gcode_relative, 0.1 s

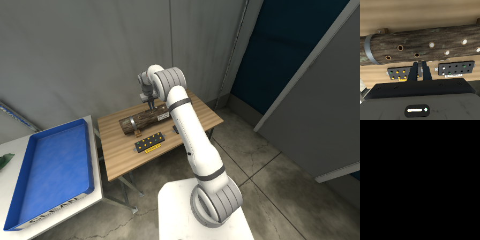R 686 237 199, 0 -1 -100, 36 -93 1, 11. Camera 2 138 793, 66 -11 -75, -16 -99 0

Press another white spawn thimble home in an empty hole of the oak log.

G91 G1 X1.3 Y3.2 Z-2.5 A0.3 B0.0 C0.0 S9.0
